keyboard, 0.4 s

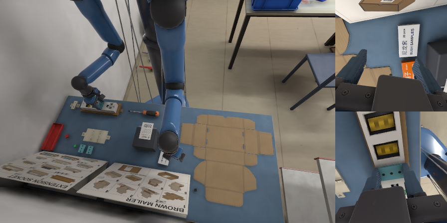R -513 860 496, 0 100 0, 16 0 99, 45. L -59 814 170, 0 100 0, -87 0 50, 94. Base. Camera 921, -9 89 44, 99 10 0

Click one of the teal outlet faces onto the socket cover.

R> r11 x10
